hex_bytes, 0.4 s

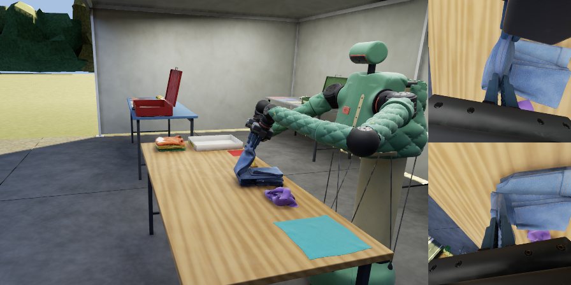R 213 434 1684, -34 91 -24, 93 37 9, 7. L 221 434 1601, -38 91 18, 92 37 9, 7. Base. Camera 644, 1 25 97, 100 -3 0

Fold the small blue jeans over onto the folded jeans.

838A268A38E98037CFF507F5A2C8A68C37F6830F10800800800
